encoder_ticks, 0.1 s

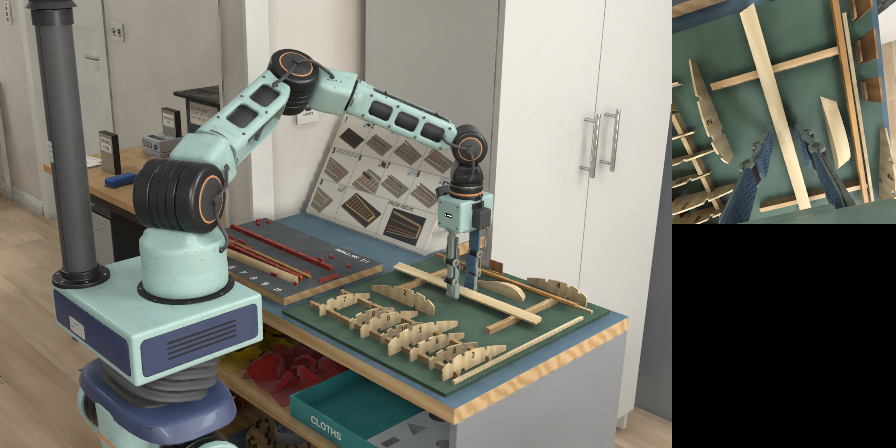R joints -28 68 -62 82 63 67 47, 608 -66 40, 0 0 -100, 100 0 0, 40. Torso joints 430. Base. Camera -592 -1081 701, 62 72 -33, 76 -65 -1
1726,2827,1348,2982,2762,2810,2586,40,430,0,0,2048

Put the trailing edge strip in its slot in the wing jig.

1726,2826,1348,2983,2762,2810,2586,17,430,0,0,2048
